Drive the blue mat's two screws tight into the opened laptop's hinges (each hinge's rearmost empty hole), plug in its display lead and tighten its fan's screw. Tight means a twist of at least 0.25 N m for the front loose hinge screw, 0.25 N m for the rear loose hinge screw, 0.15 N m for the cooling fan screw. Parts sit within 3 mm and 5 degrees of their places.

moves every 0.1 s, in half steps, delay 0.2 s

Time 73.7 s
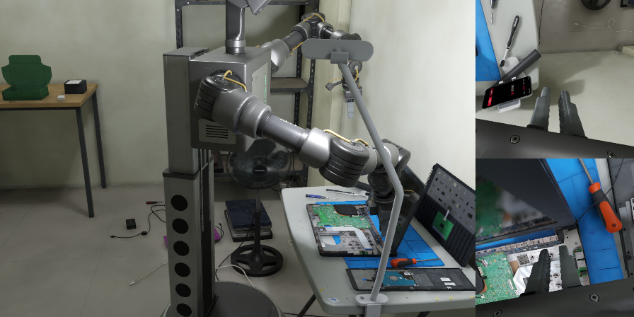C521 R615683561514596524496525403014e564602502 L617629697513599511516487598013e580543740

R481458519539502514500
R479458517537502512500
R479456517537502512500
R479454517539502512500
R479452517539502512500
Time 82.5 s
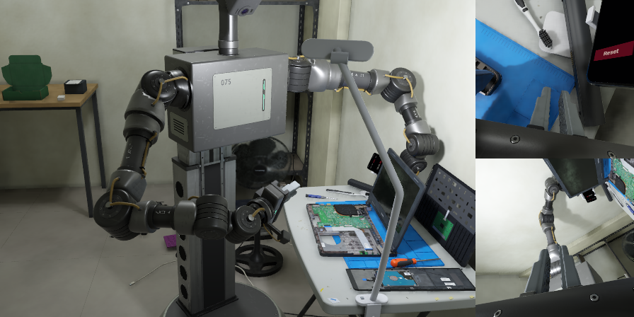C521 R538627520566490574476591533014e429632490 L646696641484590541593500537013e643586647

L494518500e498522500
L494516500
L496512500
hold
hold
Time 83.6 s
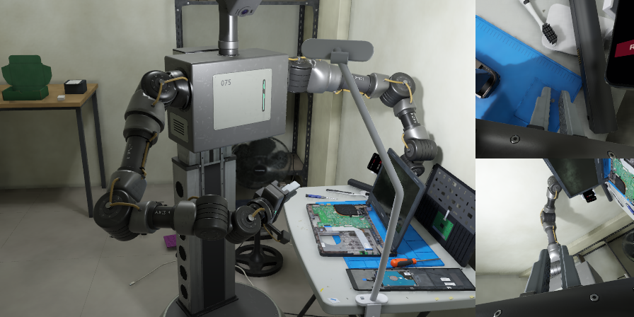C521 R538627520566490574476591533014e429632490 L645700641484590541593500537013e643589647

L500500500500500500496
L500500500
hold
L500498500500500500497
hold
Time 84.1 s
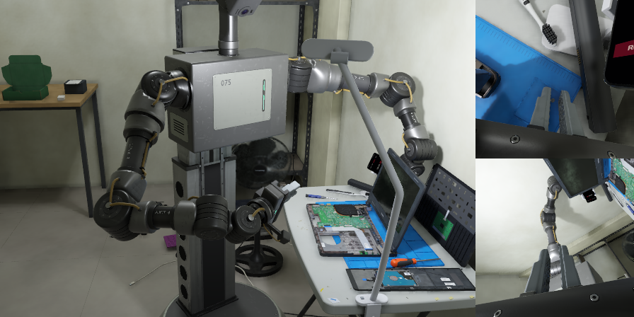C521 R538627520566490574476591533014e429632490 L645700641484590541593500537009e643589647

L500500500500500500497
hold
hold
hold
hold
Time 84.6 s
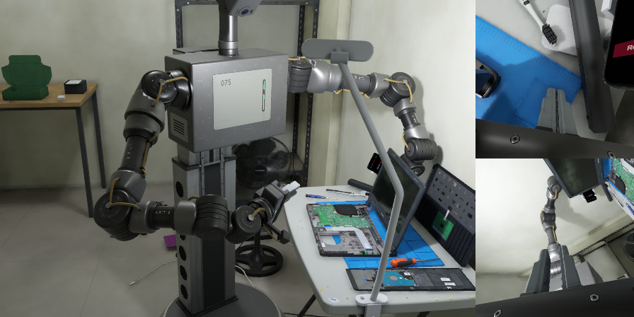C521 R538627520566490574476591533014e429632490 L645699641484590541593500537001e643589647

R500500502 L502490500500500500505
R502500502 L504480498498500502500
R504500504 L505478482496506506500
R504498504 L504482462497512510500
R504498504 L500494432493522516500
R504500504 L499504412491526521500
R504500504 L498508402489530521500
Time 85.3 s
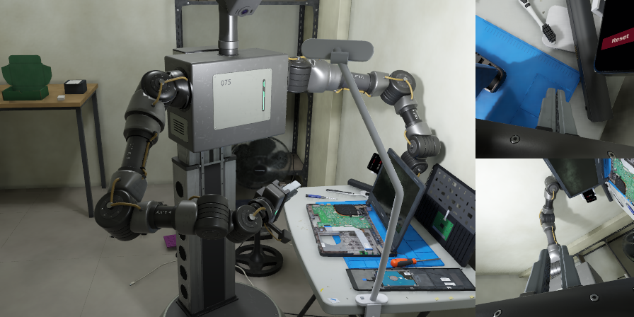C521 R539626521566490574476591533014e430632490 L646696636482590540595505532001e643588643

R504500506 L498504402487528521500
R504498506 L498498402485526519500
R504500506 L502492400483522517500
R504500504 L506484401483518513500
R504500504 L508476403483514509500
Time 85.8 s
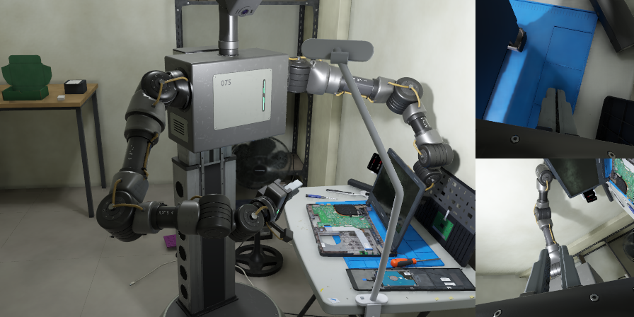C521 R540626522566490574476591533014e431633490 L646696611475590535597524507001e642591623

R504498504 L512464409482508503500
R504498506 L517454415482504497500
R504498506 L523440424479498491500
R504500506 L526430436477494485500e513444523
R504500506 L531422454477488479500
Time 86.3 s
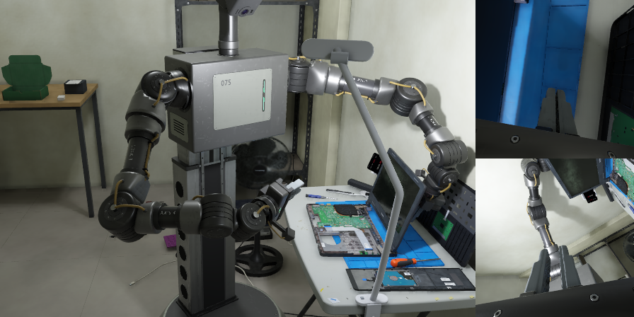C521 R542626523566490574476591533014e432634491 L649688588474594523596528494001e642585615

R504498508 L532416468476486475500
R504498506 L531416480476482475500
R504498506 L529414488476480475500
R504500504 L526416494475476480500
R504500504 L522416499475474484500
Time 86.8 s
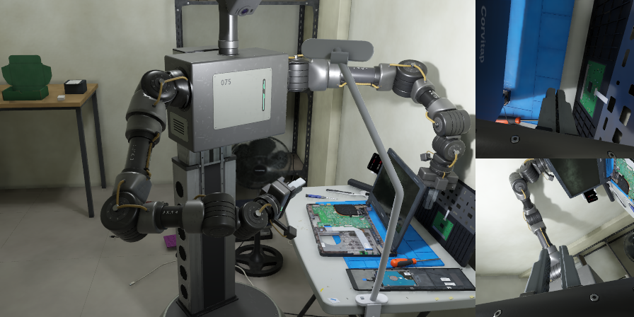C521 R543626524566490574476591533014e433634491 L657667578492600501600508502001e644572632

R504500504 L512418497474474494500
R504498506 L500424494476474503500
R504498506 L483436489479476515500
R504500506 L469446482482478525500
R504500504 L457458479486484533500
